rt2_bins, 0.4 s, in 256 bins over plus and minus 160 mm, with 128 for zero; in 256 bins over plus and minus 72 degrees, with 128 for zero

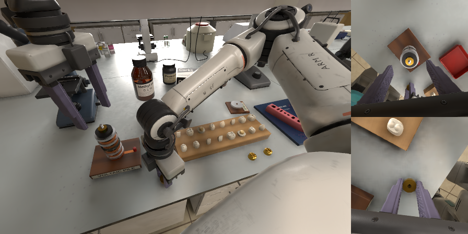R 315 -113 15, 0 0 -100, -100 -7 0, 31. L 473 -7 223, 0 0 -100, 67 -74 0, 78. Base. Head -32 43. Camera 140 -44 451, 62 -39 -68, -53 -85 0

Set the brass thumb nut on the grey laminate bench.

0 128 128 127 128 128 128 144 128 128 122 128 128 128 100 128 128 128 128 128
